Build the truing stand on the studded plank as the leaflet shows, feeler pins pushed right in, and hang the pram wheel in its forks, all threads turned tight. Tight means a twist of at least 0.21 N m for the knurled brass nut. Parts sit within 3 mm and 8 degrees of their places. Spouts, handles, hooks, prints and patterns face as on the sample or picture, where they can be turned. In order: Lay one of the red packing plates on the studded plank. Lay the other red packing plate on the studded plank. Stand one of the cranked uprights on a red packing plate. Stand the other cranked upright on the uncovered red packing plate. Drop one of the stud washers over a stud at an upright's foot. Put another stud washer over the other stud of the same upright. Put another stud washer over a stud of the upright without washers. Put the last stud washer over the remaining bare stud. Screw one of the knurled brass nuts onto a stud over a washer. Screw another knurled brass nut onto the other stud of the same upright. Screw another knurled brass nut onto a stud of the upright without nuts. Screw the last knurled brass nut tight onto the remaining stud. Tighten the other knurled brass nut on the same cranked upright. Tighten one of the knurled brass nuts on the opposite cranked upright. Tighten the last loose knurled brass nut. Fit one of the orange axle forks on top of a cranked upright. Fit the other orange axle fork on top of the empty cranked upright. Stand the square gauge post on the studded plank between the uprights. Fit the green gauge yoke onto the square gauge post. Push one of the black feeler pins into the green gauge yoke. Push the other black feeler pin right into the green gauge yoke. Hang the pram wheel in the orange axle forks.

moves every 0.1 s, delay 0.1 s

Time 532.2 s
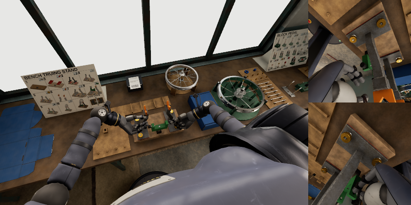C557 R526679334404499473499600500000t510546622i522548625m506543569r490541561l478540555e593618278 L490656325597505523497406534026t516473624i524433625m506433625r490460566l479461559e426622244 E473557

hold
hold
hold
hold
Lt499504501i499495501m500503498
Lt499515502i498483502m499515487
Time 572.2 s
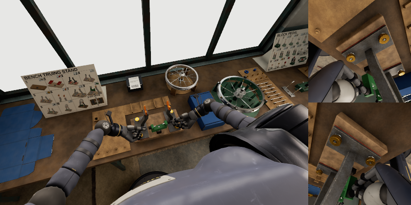C557 R528680334403495475500598481000t516547622i525553626m505547624r490542559l479541554e598612288 L488678324597505525500402519000t508451622i520458622m506456570r490460562l478460556e424622242 E473557

R491499498r500500501l500500501 L509501503r500499499
R488499497e499500501 L512502504t504503501i501495503m500500499
R486499497m499504502e499501502 L514502504
R484498496t500502500i499496499m499501501 L517501504t505502501i501497501
R484498495t500510497i498492497m500497499 L518500504t506495499i501503499
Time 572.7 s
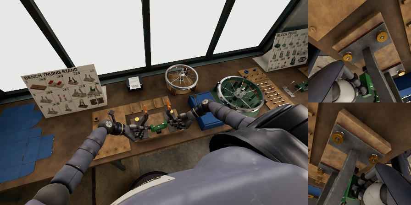C557 R525679334403496476501598482000t516547621i525553626m505547623r490542560l478541555e598611288 L490679325597505525500402519000t508450620i520459622m506456569r490459561l479460555e426622244 E473557

Rt501514494i497489495m500495497r500500498l500500498 L519498504t507488496i502509496m500500498r500499498l500499498
R484499494t501514494i496489495r500501497 L519497505t507489496i502508496m500500497r500500497
Rt501512495l500501498 L519499504t506510505i498492503m500501499r500500499l500500499
Rr500501498l500501498 Lt507510505i499491503m500502502r500501503l500501502
R489498496t501506499m501498500 L515497502t507507505i500494503
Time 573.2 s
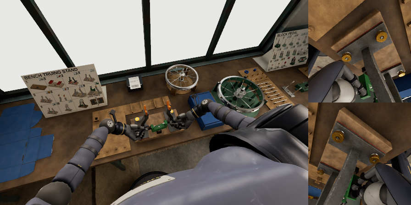C557 R524680333403497476501598482000t515557617i525553626m504542621r490543558l478541552e598611287 L492679326597506525501402519000t507445618i519462621m506454568r490459559l479459554e427622245 E473557

R499496500t502504499m501497500 L508497500t508505504i500496502
R506497501t502505498m501497499r500500499 L501496498t509492498i501509495m501501498r499499498l500499498
R509497503 L496497498t507510505i498491503
R512499504i495488495 L491498497t507511505i498489504m500501501r500500501l501500501
R513500504 L488499497t508489496i501509496m500501501r500500502l501501502
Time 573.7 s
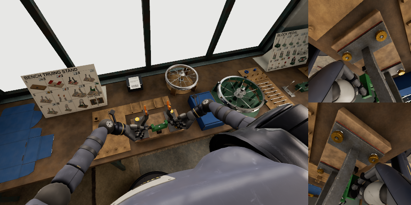C557 R526679334403495475500598482000t517556619i526553626m506541621r490543556l478542551e598611287 L491679325597505525500402519000t508449620i519460621m507455568r490459560l478459554e426622244 E473557

R511501503t500503499i496491496m500502501 L488500497t509487495m500500498r500499499l500500499
R506501501i497490496l501500500 L493500498t507508504i498490504r500500497
R502500500t501505498i497490496m500502501 Lm500501500r500501500l501500500
Rt501506497i496489496m500500501 Lm500501503r500501503l501501503
Rt501505497i496490496m500501500 Lm500501505r500501505l501501504
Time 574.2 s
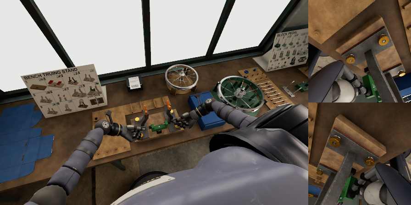C557 R530679335403495475500598482000t516556619i525552625m505541620r490543556l478542551e598611288 L487678324597504525500402519000t507451622i518458622m506456568r490459560l479460554e424622243 E473557

Rt499497500i498494498m500505502r500501498l500501498 Lt507506502i499492503r500500504l500501504
Rt499489503i500498500m500509504l500501499 Lm500500503r500500503
Rt498489503r500500501l500500501 Li500492503m500500502
Ri500498500r500499503l501498503 Lt506506502
Rr500498504l501498503 Li500491503m500500501
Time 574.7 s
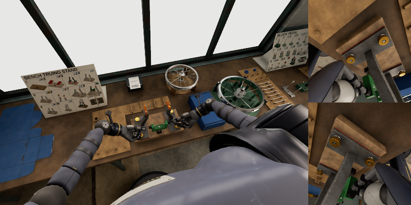C557 R530679335403495475500598482000t516554619i526553626m505541619r490543556l478542551e599611288 L487678324597504525500402519000t508452621i519458623m506456573r490460565l479461559e424622243 E473557

Ri500499499m499509505r500499503l501499503
Rt497491502 Lt505505502i500493502
Rr500500501
Lt504504502i500493503
Rt497492502m499510506 Li501493503
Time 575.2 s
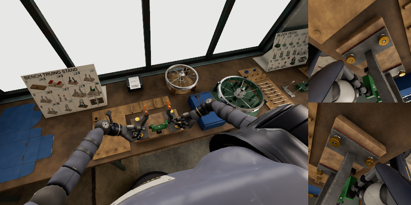C557 R530679335403495475500598482000t515552618i526551626m505540618r490542560l479540554e598611288 L487678324597504525500402519000t508453621i519457623m506456574r490460565l479461559e424622243 E473557

Ri501502500r500500501
Rt496492502m498511506
Rm498511507 Lt503505502i500494502
Rt496492502 Li501494502
Ri501503501
Ri502503501 Lt503504501
Rt495492502
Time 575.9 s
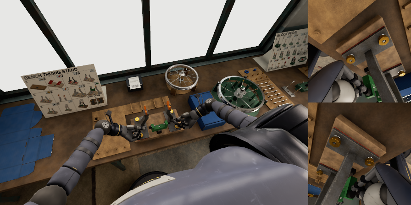C557 R530679335403495475500598482000t515551617i526551626m505539618r490542561l479540554e598611288 L487678324597504525500402519000t509454622i520454624m506456574r490460565l479461559e424622243 E473557

Rt495492502m497512507
Rm497511507 Lt502502501i501496501
Li501497501m500500499r500500499l500500499
Ri499500500
Ri498499499 Li500495502m500500498r500500499
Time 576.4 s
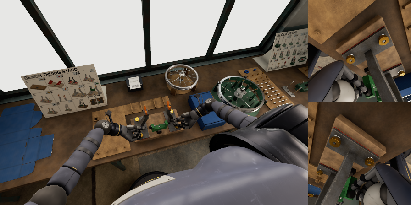C557 R530679335403495475500598482000t513545618i528553626m502550625r490542561l479540554e598611288 L487678324597504525500402519000t509454622i521455624m506456573r490460565l478461559e424622243 E473557

Rt498488502i498499500m501502501r500498506l500499505 Lm500500499
Rt498490502
Rt500492502i499500500m501501500l500499504 Li501497501
Rt501496502i499499500m501500500 Lt502501500i501498500r500500499
Rt502498502 Lt502500500i501499500m500500498r500500498l501499498
